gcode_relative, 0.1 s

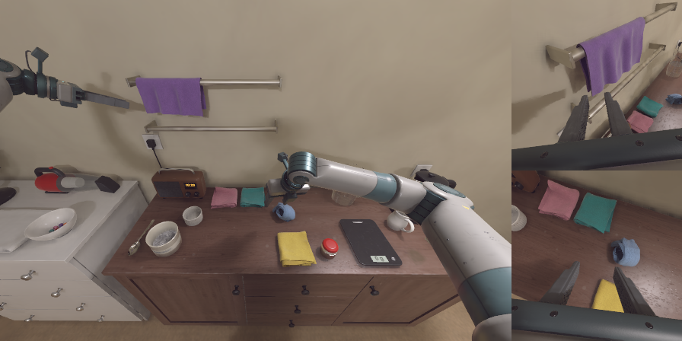R 619 -77 314, 40 17 -90, 23 -97 -8, 65. L 817 502 635, 66 -62 -42, -68 -73 0, 30. Base. Head 0 35. Camera 145 2 801, 82 0 -58, 0 -100 0

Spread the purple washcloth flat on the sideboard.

T1 G91 G1 X8.5 Y11.5 Z15.7 A0.7 B-2.1 C1.4 S65.1
